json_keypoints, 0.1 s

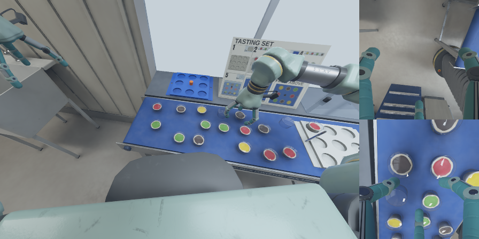R 408 -298 76, 0 0 -100, -84 54 0, 78, tips 0 -47 147, 41 24 147, -41 24 147. L 520 458 270, 0 0 -100, 39 -92 0, 142, tips 0 82 147, 71 -41 147, -71 -41 147. Base. Camera 98 -6 505, 58 -5 -81, -8 -100 0
{"right": {"points": [407.2, -297.2, 195.6, 448.8, -324.0, 75.8, 366.4, -271.1, 75.4], "thumb": [0.0, -46.7, 146.7], "index": [40.7, 23.8, 146.7], "middle": [-40.7, 23.7, 146.9]}, "left": {"points": [519.8, 457.3, 390.4, 551.8, 383.3, 270.2, 488.0, 532.3, 270.7], "thumb": [0.0, 82.0, 146.6], "index": [71.1, -41.0, 146.5], "middle": [-71.1, -41.0, 146.5]}, "base": [0.0, 0.0, 0.000]}

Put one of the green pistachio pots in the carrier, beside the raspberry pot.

{"right": {"points": [409.6, -220.8, 195.4, 453.1, -243.8, 75.6, 366.7, -198.4, 75.2], "thumb": [0.0, -46.1, 146.4], "index": [40.7, 24.0, 146.6], "middle": [-40.6, 23.8, 147.0]}, "left": {"points": [519.8, 457.6, 390.3, 551.8, 383.6, 270.1, 488.0, 532.6, 270.6]}, "base": [0.0, 0.2, 0.000]}
